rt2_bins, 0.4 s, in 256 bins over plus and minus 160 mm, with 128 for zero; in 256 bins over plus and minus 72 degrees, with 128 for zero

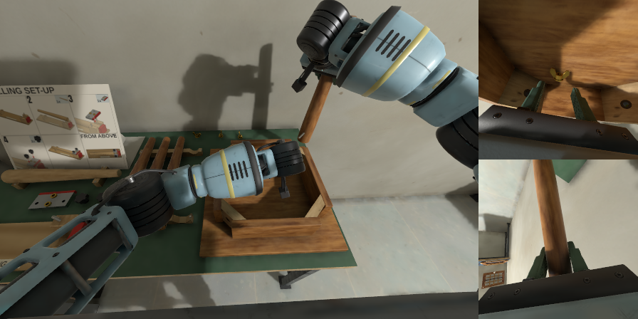R 713 -292 302, 54 -54 -65, 71 71 0, 37. L 584 -141 68, 61 -10 -79, 19 98 2, 52. Base. Camera 209 -4 518, 66 -3 -75, -5 -100 0

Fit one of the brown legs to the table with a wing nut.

0 128 128 128 128 128 128 193 128 125 111 127 127 139 135 128 128 128
